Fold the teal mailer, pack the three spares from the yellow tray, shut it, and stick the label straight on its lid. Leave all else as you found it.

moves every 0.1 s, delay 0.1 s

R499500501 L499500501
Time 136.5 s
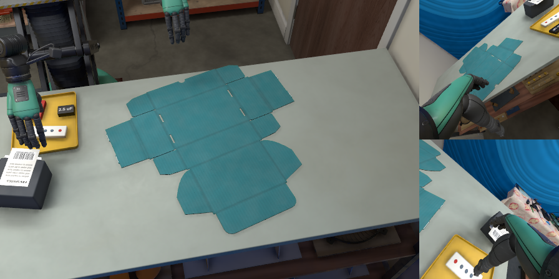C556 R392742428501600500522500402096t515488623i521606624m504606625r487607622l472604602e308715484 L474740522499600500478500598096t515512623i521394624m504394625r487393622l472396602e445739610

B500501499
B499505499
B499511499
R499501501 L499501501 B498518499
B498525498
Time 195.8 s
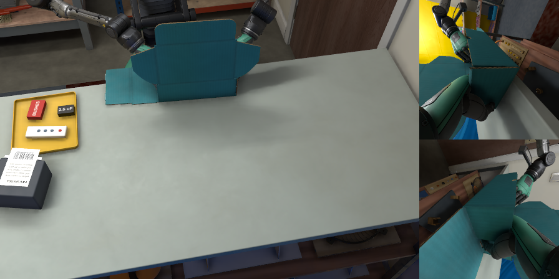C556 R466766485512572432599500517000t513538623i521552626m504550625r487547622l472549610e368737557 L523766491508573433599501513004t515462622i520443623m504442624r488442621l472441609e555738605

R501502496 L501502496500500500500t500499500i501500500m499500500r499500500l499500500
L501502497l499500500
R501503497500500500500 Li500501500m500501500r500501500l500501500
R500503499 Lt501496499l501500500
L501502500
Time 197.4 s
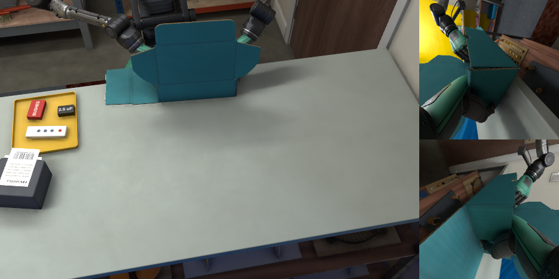C556 R466766485512572432599500517000t514538623i521552626m504550625r487548622l472549610e368737557 L522766490509574433599500514009t514465622i521441624m504440624r487439622l472439609e555738605

hold
hold
Lt501495498
Li499501499
L500502500t501496498i499499499m500499499r500498500l500498500
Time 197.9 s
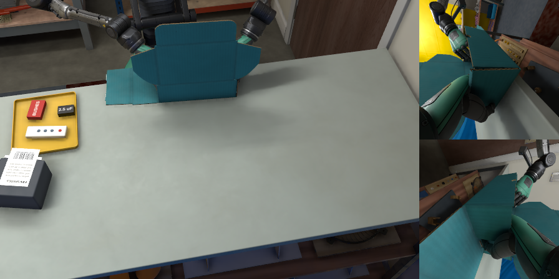C556 R466766485512572432599500517000t514538623i521552626m504550625r487547622l472549610e368737557 L523766490510574434599500515009t515464622i521440624m504439625r487439622l472438609e555738604

L500500501499502501500t500505500i499490500m500491500r500490500l500491500
L500497501t500513502i500484502m500487501l500489501
L500494501499503500500t500516502i500487502r500490500l500489500
L500492501499503500500i501492502r500494500l500492500
L500494500t500506501i501496501
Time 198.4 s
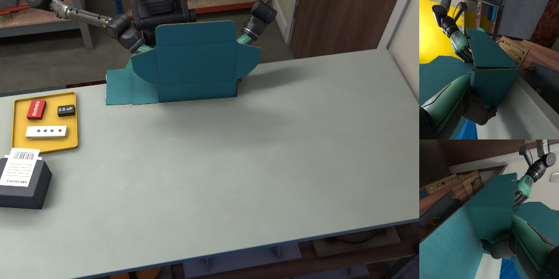C556 R466766484512572432599500517000t514538623i521552626m504550625r487547622l472549610e368737557 L522765490508574433599500512033t515475623i520425625m504428625r487429622l472428610e556737604

Lm500499500
Li500501500
hold
Li500503499
hold
Li499504499
Rt500513496i499491497r501497498 L501500501
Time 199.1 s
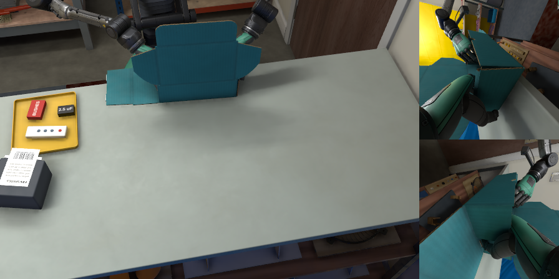C556 R466766484512572432599500517000t514538623i521552626m504550625r487548622l472549610e368737557 L522763490506574433599501510042t515481624i521422625m504426625r487426622l472423609e556737604

Li499504500
Li500504500
L500500500i500505500
hold
hold
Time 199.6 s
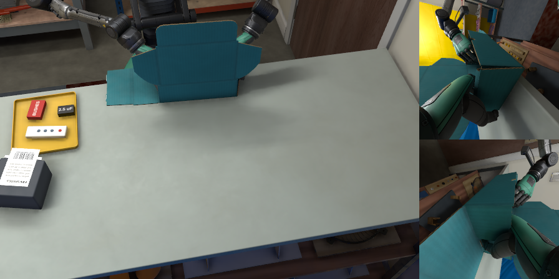C556 R467766485512572432599500517000t513538624i520553626m504551625r487548622l472549610e368737557 L522763491506574433599501510041t515481624i521424625m504426625r487426622l472423609e556737604

hold
L500501500503501501500t500496500i500501500m500505500r500505500l501504500
L501502500506501501500t500495500r500506500
L501502499507500501500i501500500m500505500l500504500
L500503499507500502500t500496500m500501500r500506500l500504500
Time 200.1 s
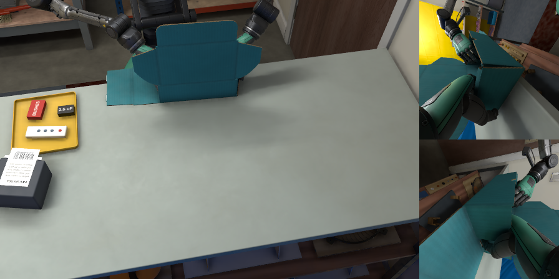C556 R467766485512572432599500517000t513538624i520553626m504551625r487548622l472549610e368737557 L522764491505577437600501510035t515477624i521424626m504429626r487430622l473427609e556736603

L500503499508501502500t500496500r500506500l500504500
L500503500507501501500t500496500r500506500l500505500
L501502500505500500500t500496500i499500500r500503500l500505500
L501502500t499496500r501500500l500506500
L502502499t499496500l500506500
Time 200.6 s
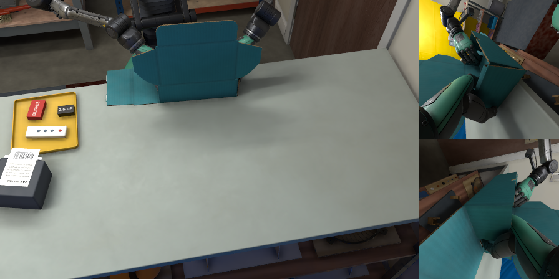C556 R467766485512572432599500517000t513538624i520553626m504551625r487548622l472549610e368737557 L522765491503584445600502509029t516472624i521424625m504430626r487436622l472433610e556735598

Lt500496500l500506500
L501502500t500496500l500506500
L501501500500499499500t500496500l500506500
L501501500t501495498i500503499m500502499r500498499l500497500
L501501500t502482493i500511498m501506498l501490499
